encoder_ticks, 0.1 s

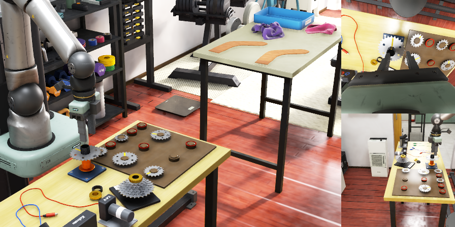R joints 14 -4 7 129 1 54 -23, 366 -43 118, 0 0 -100, -26 97 0, 44. Torso joints 388. Camera 1442 -1097 900, -53 73 -43, 81 58 -1
2212,2006,2123,3518,2054,2666,1783,44,388

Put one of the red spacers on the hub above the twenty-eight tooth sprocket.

2195,1996,2152,3536,2059,2658,1929,41,388
